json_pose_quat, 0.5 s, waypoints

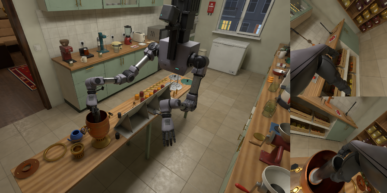R 694 -261 342, 1 -1 -100, 63 78 0, 54, tips 15 11 124, 23 80 125, 5 80 125, -11 40 66, -27 38 59. L 540 286 319, 4 25 -97, -83 -53 -17, 96, tips 15 12 123, 26 -105 124, 5 -106 125, -16 -106 122, -40 -102 103. Base. Camera 1188 607 1117, -65 -52 -55, -64 77 4
{"right": {"position": [0.694, -0.261, 0.342], "rotation": [0.006, 0.334, 0.943, -0.003], "gripper": 0.054, "thumb": [0.015, 0.011, 0.124], "index": [0.023, 0.080, 0.125], "middle": [0.005, 0.080, 0.125], "ring": [-0.011, 0.040, 0.066], "little": [-0.027, 0.038, 0.059]}, "left": {"position": [0.540, 0.286, 0.319], "rotation": [0.122, -0.874, 0.468, 0.043], "gripper": 0.096, "thumb": [0.015, 0.012, 0.123], "index": [0.026, -0.105, 0.124], "middle": [0.005, -0.106, 0.125], "ring": [-0.016, -0.106, 0.122], "little": [-0.040, -0.102, 0.103]}, "base": [0.000, 0.000, 0.000]}

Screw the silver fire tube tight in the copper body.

{"right": {"position": [0.693, -0.261, 0.342], "rotation": [0.002, 0.445, 0.895, 0.000], "gripper": 0.035, "thumb": [0.016, 0.024, 0.123], "index": [0.023, 0.073, 0.125], "middle": [0.005, 0.073, 0.124], "ring": [-0.011, 0.040, 0.063], "little": [-0.027, 0.038, 0.056]}, "left": {"rotation": [0.121, -0.874, 0.468, 0.042]}}
